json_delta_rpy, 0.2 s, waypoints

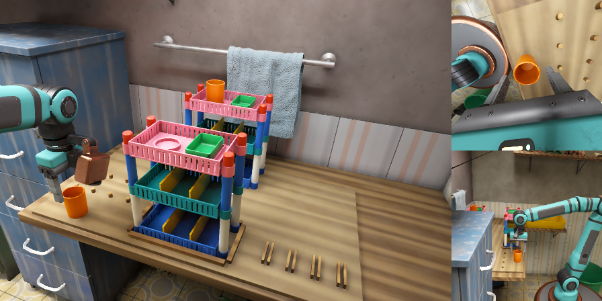R 428 134 96, 0 0 -100, 97 25 0, 76. Camera 111 -514 563, 75 46 -48, 55 -84 5

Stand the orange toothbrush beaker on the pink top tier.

{"arm": {"position": {"x": -0.3, "y": -0.7, "z": -23.0}}}
